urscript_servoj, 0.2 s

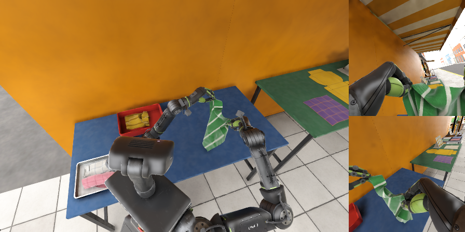R joints 78 36 -47 105 64 -76 84, 548 -59 1230, 10 70 -70, 99 -15 -1, 0, tips 15 41 124, 22 50 126, 5 47 125, -13 47 122, -27 49 110. L joints 48 15 -15 113 27 -54 29, 599 88 1287, 70 -55 -45, -56 -2 -83, 0, tips 13 -40 125, 21 -47 125, 4 -50 126, -13 -47 122, -27 -49 109. Torso joints 471. Base. Camera -55 -211 1909, 50 45 -74, 66 -75 -2
servoj([1.3575, 0.6329, -0.8254, 1.8346, 1.1185, -1.3313, 1.4611]) # right
rq_move(255) # right
set_thumb([0.015, 0.041, 0.124]) # right
set_index([0.022, 0.050, 0.126]) # right
set_middle([0.005, 0.047, 0.125]) # right
set_ring([-0.013, 0.047, 0.122]) # right
set_little([-0.027, 0.049, 0.110]) # right
servoj([0.8387, 0.2692, -0.2591, 1.9661, 0.4661, -0.9400, 0.5079]) # left
rq_move(255) # left
set_thumb([0.013, -0.040, 0.125]) # left
set_index([0.021, -0.047, 0.125]) # left
set_middle([0.004, -0.050, 0.126]) # left
set_ring([-0.013, -0.047, 0.122]) # left
set_little([-0.027, -0.049, 0.109]) # left
set_torso([0.471])
set_base([0.000, 0.000, 0.0000])

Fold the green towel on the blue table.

servoj([1.4340, 0.6158, -0.8652, 1.8368, 1.0685, -1.4397, 1.5004]) # right
set_thumb([0.019, 0.071, 0.109]) # right
set_index([0.019, 0.032, 0.117]) # right
set_middle([0.005, 0.039, 0.121]) # right
set_little([-0.027, 0.050, 0.110]) # right
servoj([0.8993, 0.2769, -0.2914, 1.9175, 0.4979, -1.0184, 0.4990]) # left
set_thumb([0.019, -0.070, 0.111]) # left
set_index([0.019, -0.032, 0.117]) # left
set_middle([0.005, -0.039, 0.121]) # left
set_ring([-0.013, -0.048, 0.122]) # left
set_little([-0.027, -0.050, 0.109]) # left
set_base([0.000, 0.000, 0.0001])
